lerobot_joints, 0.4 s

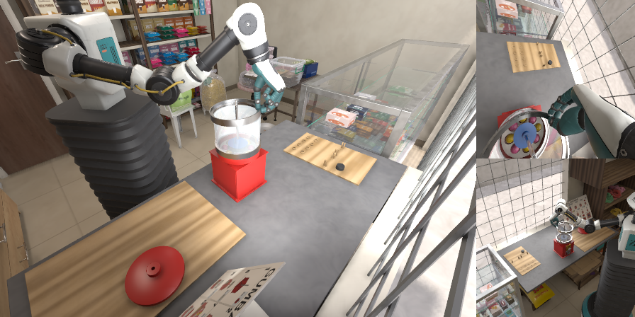R joints 67 -11 62 -5 -110 0, 622 -131 312, -30 -3 -95, 95 11 -31, 0, tips 16 38 124, 23 52 125, 7 52 125, -10 43 56, -22 42 51. Torso joints 432. Base. Camera 664 -738 584, -15 78 -61, 99 17 -3
{"j1.pos": 67.0, "j2.pos": -10.6, "j3.pos": 61.8, "j4.pos": -4.8, "j5.pos": -109.5, "j6.pos": 0.1, "grip.pos": 0, "thumb_x.pos": 15.6, "thumb_y.pos": 38.2, "thumb_z.pos": 123.9, "index_x.pos": 23.1, "index_y.pos": 52.2, "index_z.pos": 125.4, "middle_x.pos": 6.6, "middle_y.pos": 52.1, "middle_z.pos": 124.6, "ring_x.pos": -10.0, "ring_y.pos": 43.2, "ring_z.pos": 55.6, "little_x.pos": -21.9, "little_y.pos": 42.0, "little_z.pos": 50.7, "t1.pos": 431.8, "forward.pos": 0.0, "left.pos": 0.0, "turn_left.pos": 0.0}

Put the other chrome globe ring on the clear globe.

{"j1.pos": 68.1, "j2.pos": -10.4, "j3.pos": 58.8, "j4.pos": -4.5, "j5.pos": -108.2, "j6.pos": 0.4, "grip.pos": 0, "thumb_x.pos": 17.1, "thumb_y.pos": 54.1, "thumb_z.pos": 118.2, "index_x.pos": 22.2, "index_y.pos": 47.8, "index_z.pos": 123.9, "middle_x.pos": 5.7, "middle_y.pos": 44.4, "middle_z.pos": 120.9, "ring_x.pos": -10.2, "ring_y.pos": 43.5, "ring_z.pos": 55.5, "little_x.pos": -21.5, "little_y.pos": 42.0, "little_z.pos": 50.6, "t1.pos": 431.8, "forward.pos": 0.1, "left.pos": 0.0, "turn_left.pos": 0.0}
